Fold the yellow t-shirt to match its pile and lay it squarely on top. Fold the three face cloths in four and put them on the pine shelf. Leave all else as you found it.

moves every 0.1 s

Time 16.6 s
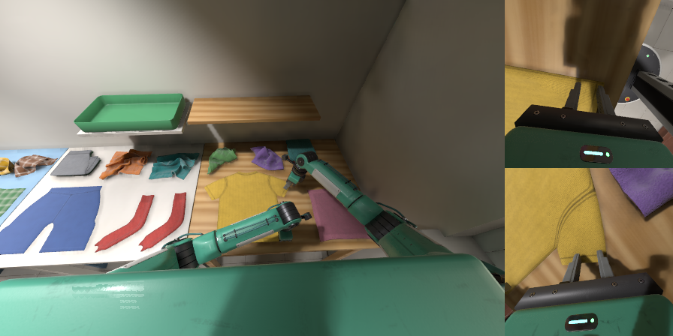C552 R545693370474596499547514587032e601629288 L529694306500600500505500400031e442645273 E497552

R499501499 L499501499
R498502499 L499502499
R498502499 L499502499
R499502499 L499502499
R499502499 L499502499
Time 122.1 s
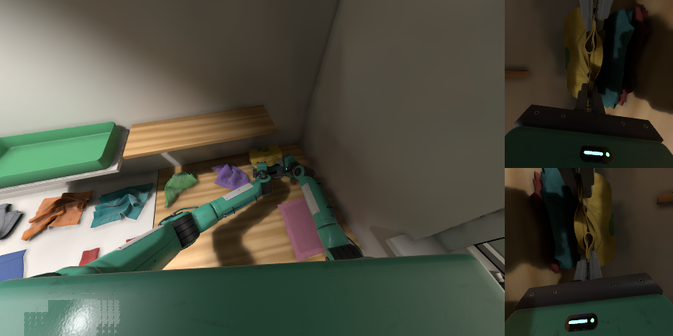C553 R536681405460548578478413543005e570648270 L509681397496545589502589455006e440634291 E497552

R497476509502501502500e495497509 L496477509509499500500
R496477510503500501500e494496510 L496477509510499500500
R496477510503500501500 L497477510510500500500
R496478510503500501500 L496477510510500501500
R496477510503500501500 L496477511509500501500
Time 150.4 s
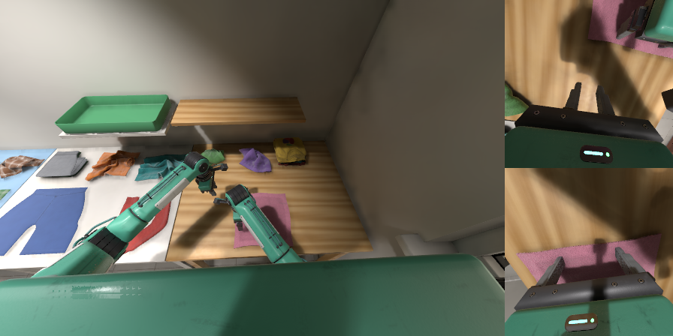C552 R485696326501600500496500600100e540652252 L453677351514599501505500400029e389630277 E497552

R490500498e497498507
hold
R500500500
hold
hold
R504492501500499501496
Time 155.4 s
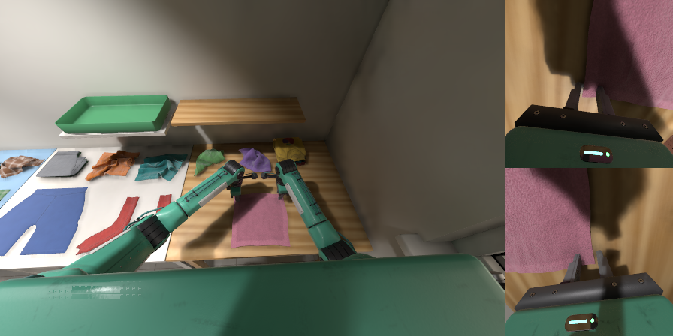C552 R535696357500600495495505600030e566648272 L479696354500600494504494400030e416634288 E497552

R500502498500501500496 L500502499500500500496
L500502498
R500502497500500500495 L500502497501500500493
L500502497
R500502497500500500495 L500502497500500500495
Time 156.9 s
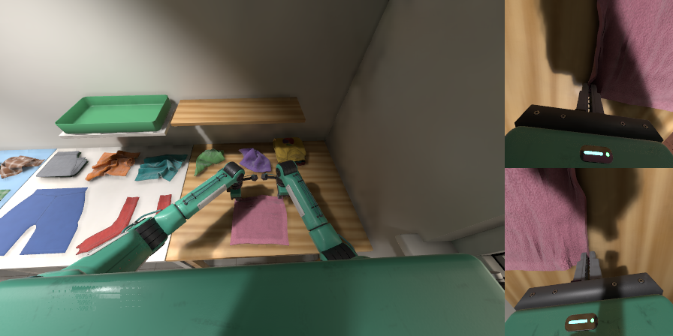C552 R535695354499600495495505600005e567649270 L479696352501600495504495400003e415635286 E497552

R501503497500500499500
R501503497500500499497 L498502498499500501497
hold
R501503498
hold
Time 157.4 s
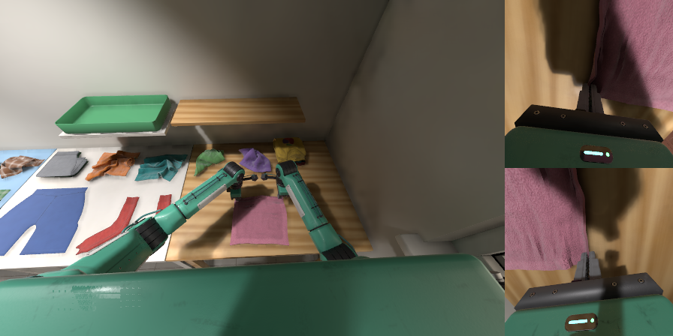C552 R534695354500600495495505600003e567649270 L479696351501600495504495400003e415635287 E497552

hold
hold
R502498498 L498497498501500501500
R502492496501500499500 L498490497502500501500
R501484495503500499500 L499481495503500501500
R501477493504501500500 L500475493503500500500
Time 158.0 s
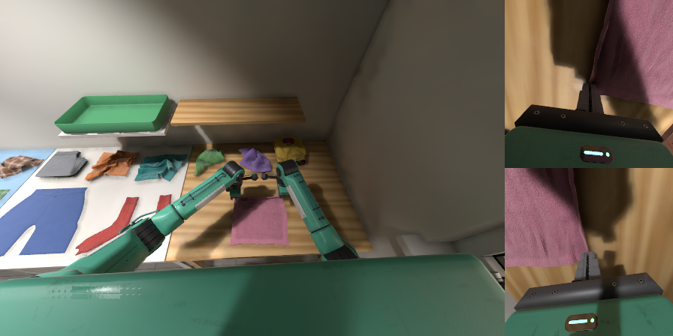C553 R535690352500600497495503600002e568649268 L479690350500600498504498400003e413635285 E497552

R501475490504501500500 L500474490503500500500
R501477489503500500500 L500475489503500501500
R501479489503500500500 L500478489504500501500
R501481488504500500500 L500480488504500501500
R501482486504500500500 L500482486504500501500
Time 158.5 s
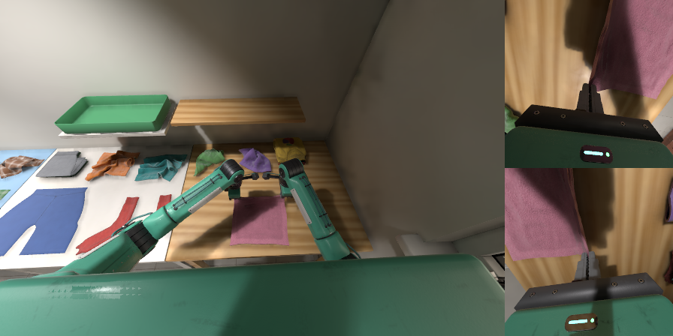C553 R535679346499600505496495600002e570650263 L479678344499600505504505400003e408635283 E497552

R501483484504500499500 L500483484504500501500
R501484482505500499500 L500484481505500500500
R501484479506500500500e504504480 L500484479506500500500
R501485476506500500500e504504477 L501485477506500501500
R501487476505500500500 L501487476505500501500
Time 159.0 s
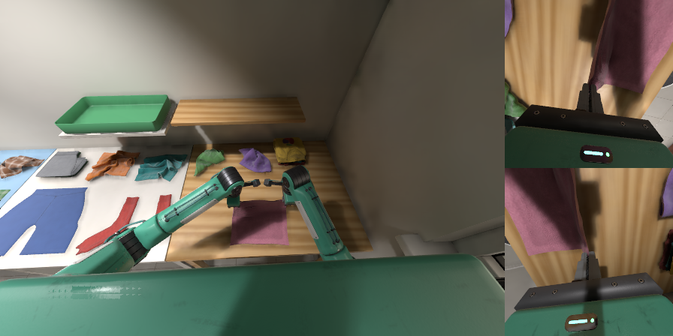C552 R535670336500599514496486599002e573653253 L480670334499599515504515401003e403637279 E497552

R501490476505500500500 L500490476505500500500
R502493476506500500500 L500494476506500500500
R502498476507500500500 L501498476507500501500
R501503477507500501500 L501502476507500501500
R501508477508500500500 L501507476508500501500
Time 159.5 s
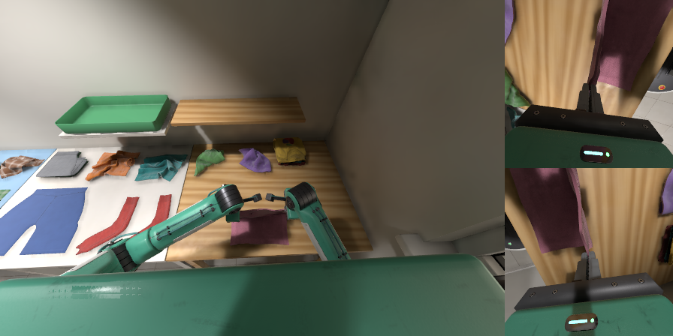C552 R536669324499597526496474597002e579653239 L480669321499597526504526404003e399639271 E497552

R501511477508500500500e511497461 L500511477508500501500
R501513477508500500500 L500514478508500501500
R501515478508500500500 L500515478508500500500
R501516479508500500500 L500516479508500500500
R501516481508501501500 L500516481508500501500
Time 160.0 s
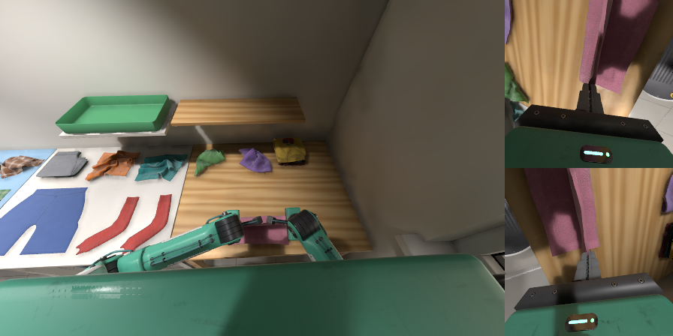C552 R536677313499592539496461592002e586650218 L480677310498592540504540408003e394641261 E497552

R501517483508501500500 L500517482508500501500
R501518484508500500500 L500517484507500500500
R501519484508500500500 L500518485507500500500
R501520485508500500500 L500520485508500501500
R501519487507500500500 L500520487507500501500
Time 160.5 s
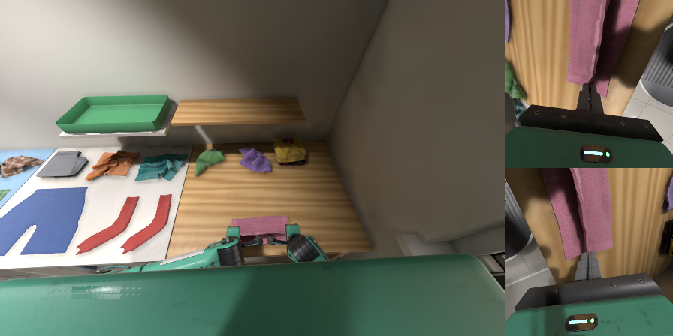C552 R536687305498586552496448585002e591644203 L480687302497586552504552415003e392643251 E497552

R501517489506500500500 L500518490506500500500
R501514492505500500500 L500514493505500500500
R500511495504500500500 L499510494504500501500
R500505497 L499505497
hold
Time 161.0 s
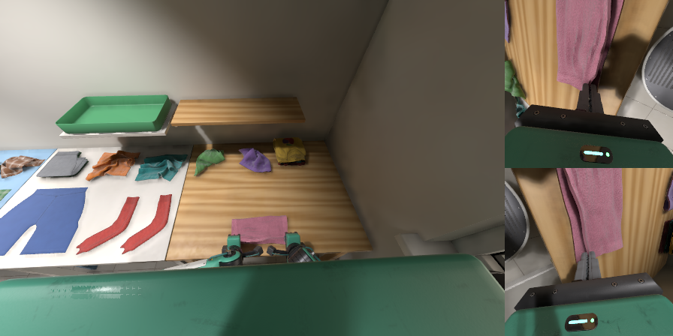C552 R536693302498582557496443582002e592641196 L480693300497582557503557418003e392644247 E497552

R501500499 L500500499
hold
R501499499
R500498496 L498498500
R500497494 L497496500
R500497493 L496497500501500500500
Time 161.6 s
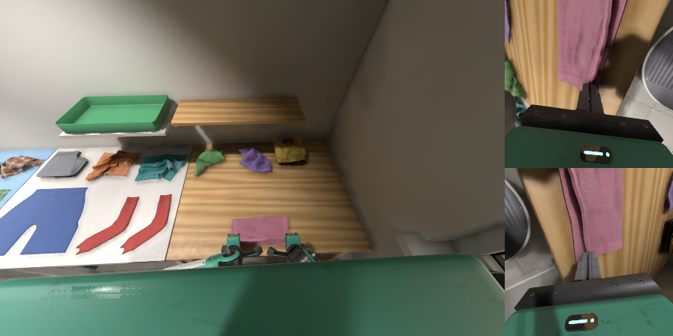C552 R536693300498582557496443582002e592640195 L480692300497582557503557418003e391644247 E497552

R500499493e498497492 L496499500
R500502493e497497492 L496501500
R501504494 L496503500
R501503496
hold
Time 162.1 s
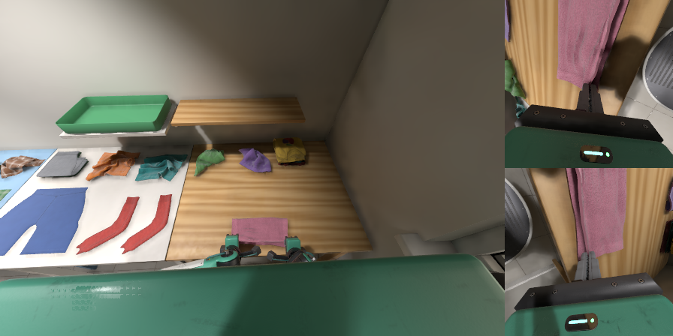C552 R536694298497582557496443582002e592639193 L479693300498582557503557418003e390643247 E497552

hold
hold
R502499499500501500510 L499499500500499500510
R502498499500501500507 L499498500500499500507
R501497499
R500497499500500500505 L500498499501500500507
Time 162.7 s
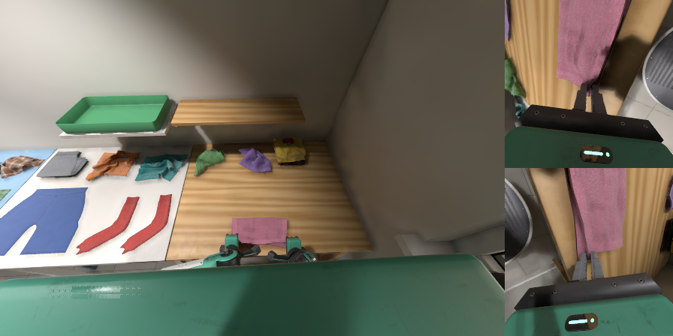C552 R536693298498582557497443582009e592639192 L478693300497582557504557418010e390643247 E497552

R500497499 L500497499
R500498499500500500509 L500497498500500500508
R500498497 L500498497
R500498495 L500499495
R500499493 L500499491
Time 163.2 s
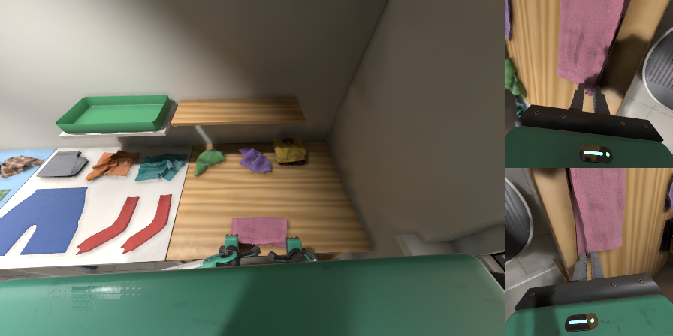C552 R536692297498582557497443582017e592638191 L478692299497582557504557418018e389643246 E497552

R500499491 L500499488
R500499491 L499499489
R500498493 L498498492
R499495497497503501500 L496494495497499498500
R497491499494505503500 L493490498494498496500
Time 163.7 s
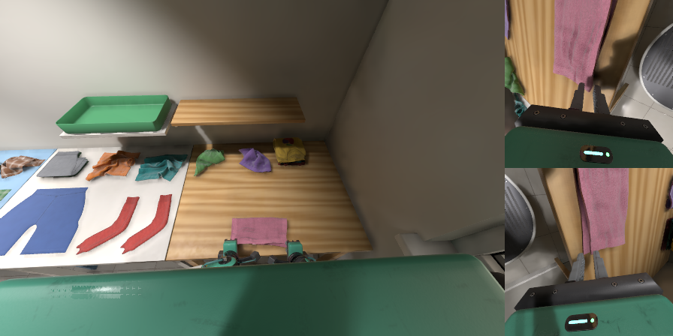C552 R536691294498583556498444583018e592637189 L477691295498583556505556417018e388642244 E497552

R494486500493506503500 L489484500493498495500
R492482500493506503503 L486479500493498494503e480488505
R491482500493506503500 L483478500493498494500
R490484501492507504500 L481479501493498495500
R489488502492509504500 L480483502494496495500
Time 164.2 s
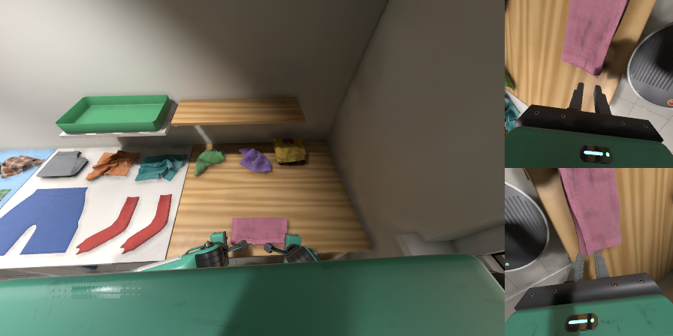C552 R532683294498590544512456589021e583642192 L470681295505589545513544411021e378636245 E497552

R488493503493512504500 L478487503494494494500
R485496506493515504500 L475490507493492494500
R482496508493516504504 L471491510493491494504
R480496511493516504500 L468492514494491494500
R479497512493516505500 L467493516494491495500
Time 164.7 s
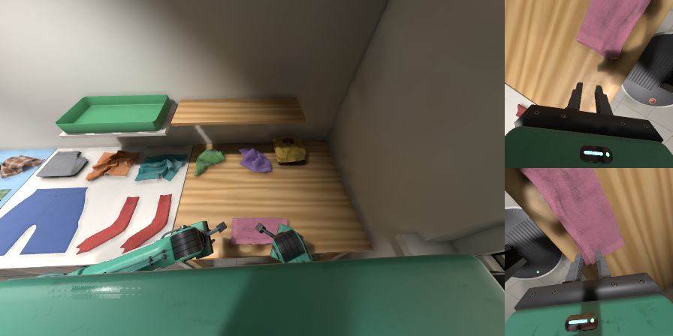C552 R523680298501595532539470587025e561647198 L455676300509593534531530410025e365625244 E497552

R477497513493516505500 L466493518494490495500
R477497513493515504500e462505524 L468493518494491495500
R485498508496510503500e489506522 L480495511497495497500
R496499502499503501503e514506515 L494498503499498499503
Re523506513
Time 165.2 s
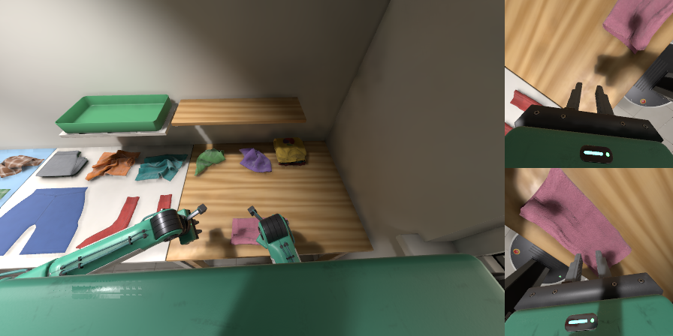C552 R515680303502597523558480579028e551650208 L443673307512595528543520412028e358616243 E497552

R497499501498503501500e509505514 L496498503499498499500
R486499506495510503500 L482497511496495497500
R481498508495511504500e482503519 L477496513496494496500
R489499504e512506523 L487498507
Re536508527
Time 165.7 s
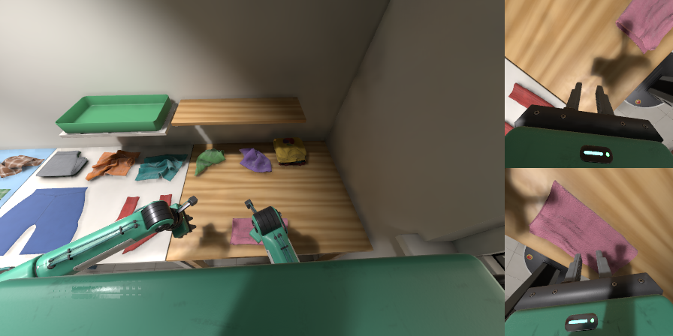C552 R510679305501598517567487573028e552653218 L436673311515596524550514415028e354611243 E497552

Re542506530
Re540503532
Re538501534
R499500499e536498535
Re535496536
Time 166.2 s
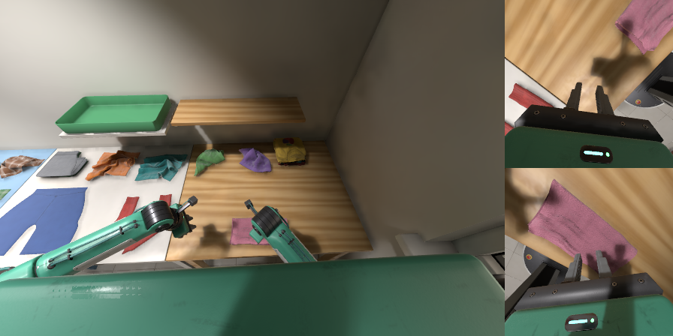C552 R509679306501598518567486573028e572654235 L436672311514596525550514415028e353611243 E497552

Re532493537
Re530491538
Re528489538
Re525487539
Re523485539
